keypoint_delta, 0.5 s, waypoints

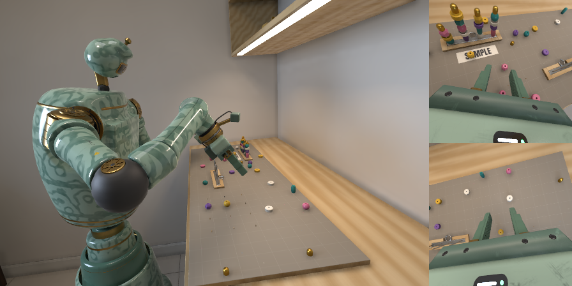R 57 245 629, 57 82 7, 12 0 -99, 40. L -9 313 1114, 67 67 -31, -42 0 -91, 40. Base. Camera 391, -2 25 97, 100 8 0

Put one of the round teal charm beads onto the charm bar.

R551533668468508518493507539 L490482550498532562458533548 B500500500
